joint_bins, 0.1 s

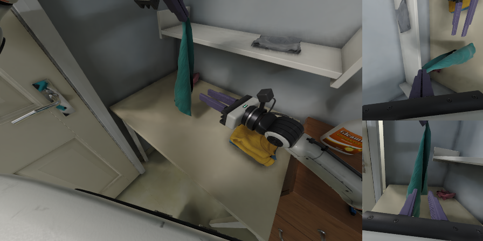R joints 42 40 -53 118 38 -27 21, 538 18 1003, 61 77 -15, 78 -62 0, 34. L joints 111 40 -71 100 76 -82 -46, 585 128 1227, 74 -24 -62, -59 19 -78, 1. Torso joints 320. Base. Head 14 49. Camera 146 19 1287, 64 16 -75, 25 -97 0

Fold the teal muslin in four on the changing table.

153 134 106 119 155 144 117 65 130 128 125 128 129 129 128 0 128 128 128 128 128 128
